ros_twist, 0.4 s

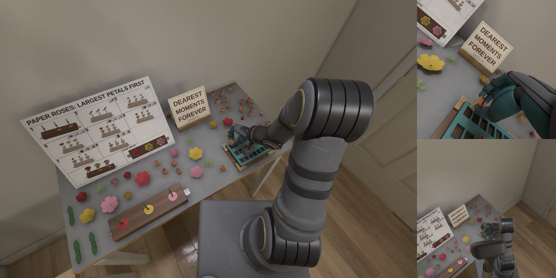R 430 63 77, 5 20 -98, 86 49 14, 15, tips 13 26 104, 20 54 105, 5 53 105. Base. Head 1 57. Camera 9 160 737, 54 1 -84, 1 -100 0

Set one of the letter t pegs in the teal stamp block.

twist: {linear: {x: -0.001, y: -0.001, z: -0.049}, angular: {x: 0.05, y: -0.05, z: 0.10}}
gripper: {position: 0.000}
thumb: {thumb_x: -0.004, thumb_y: -0.003, thumb_z: -0.001}
index: {index_x: 0.000, index_y: 0.000, index_z: 0.000}
middle: {middle_x: 0.000, middle_y: 0.000, middle_z: 0.000}
cmd_vel: {linear: {x: 0.000, y: 0.000}, angular: {z: 0.000}}
head: {pan: 0.00, tilt: 0.00}
